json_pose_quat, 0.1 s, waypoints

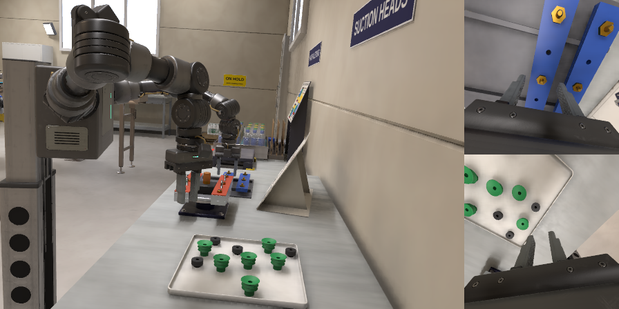R 389 -450 167, 0 0 -100, -84 -55 0, 27. L 606 309 58, 0 0 -100, 97 -25 0, 61. Base. Camera 328 -1397 450, 17 97 -18, 98 -16 7
{"right": {"position": [0.389, -0.450, 0.167], "rotation": [0.000, 0.880, -0.476, 0.001], "gripper": 0.027}, "left": {"position": [0.606, 0.309, 0.058], "rotation": [0.001, -0.790, -0.614, -0.001], "gripper": 0.061}, "base": [0.000, 0.000, 0.000]}

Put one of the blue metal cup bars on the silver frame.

{"right": {"position": [0.388, -0.450, 0.167], "rotation": [0.002, 0.880, -0.476, 0.005]}, "left": {"position": [0.606, 0.309, 0.032], "rotation": [0.002, -0.789, -0.614, 0.001]}}
